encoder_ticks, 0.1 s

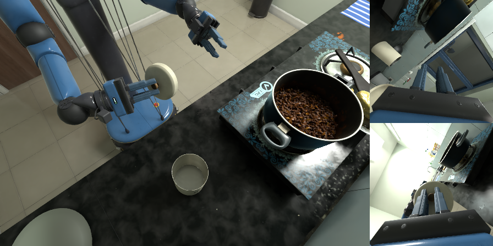R joints 4 7 84 92 -75 142, 553 -36 1105, 33 94 4, 60 -18 -78, 19. L joints 8 -15 112 61 -22 -114, 560 208 1109, 98 -20 -7, 17 58 80, 26. Torso joints 818. Camera 863 -165 1510, -36 28 -89, 62 78 -1
2098,2130,3003,3097,1194,3662,19,2139,1882,3319,2745,1795,756,26,818

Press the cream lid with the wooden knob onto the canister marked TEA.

2098,2130,3003,3097,1194,3662,0,2172,1890,3312,2725,1806,775,26,818
